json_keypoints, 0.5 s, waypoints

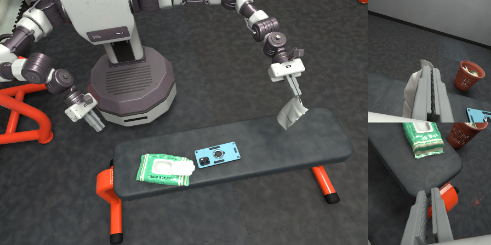R 575 -50 521, 53 41 -74, 84 -42 36, 9. L 646 658 619, 98 6 -21, 6 -100 0, 2. Camera 1094 235 1301, -53 3 -85, 16 98 -7
{"right": {"points": [511.5, -99.9, 610.0, 562.5, -44.4, 515.5, 586.6, -56.4, 525.9]}, "left": {"points": [529.2, 651.2, 644.0, 647.1, 647.6, 619.3, 645.8, 669.1, 619.4]}}

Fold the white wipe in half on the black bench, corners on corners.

{"right": {"points": [530.2, -71.9, 609.8, 556.0, 20.8, 535.7, 590.0, 9.7, 542.6]}, "left": {"points": [511.8, 588.3, 648.1, 620.2, 542.0, 623.3, 626.7, 561.9, 623.4]}}
